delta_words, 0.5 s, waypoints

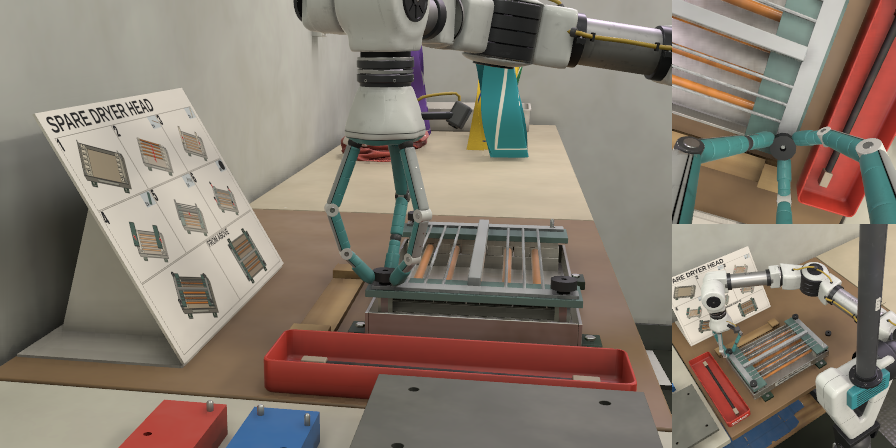R 52 259 949, 0 100 0, -38 0 -93, 21, tips 0 -18 198, 15 8 199, -14 8 199. Camera 325, 0 21 98, 100 0 0

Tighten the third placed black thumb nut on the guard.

R away 1 ccw 18 open 2t500498500i502501500m499501500
